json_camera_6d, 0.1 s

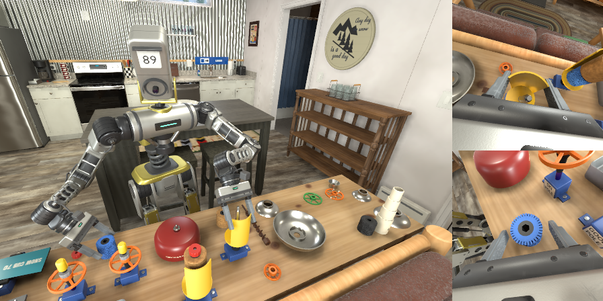R -430 331 745, 69 64 34, 2 45 -89, 83. L 51 229 672, 27 93 -26, -91 16 -37, 68. Base. Camera 685, 2 -89 -45
{"right": {"position": [-0.430, 0.331, 0.745], "rotation": [0.722, -0.625, -0.297, 0.021, 0.449, -0.893], "gripper": 0.083}, "left": {"position": [0.051, 0.229, 0.672], "rotation": [0.303, -0.337, -0.891, -0.914, 0.162, -0.372], "gripper": 0.068}, "base": [0.000, 0.000, 0.000]}

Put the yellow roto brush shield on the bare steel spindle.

{"right": {"position": [-0.430, 0.331, 0.745], "rotation": [0.722, -0.625, -0.297, 0.021, 0.449, -0.893], "gripper": 0.043}, "left": {"position": [0.051, 0.230, 0.672], "rotation": [0.304, -0.336, -0.892, -0.914, 0.162, -0.372], "gripper": 0.088}, "base": [0.000, 0.000, 0.000]}
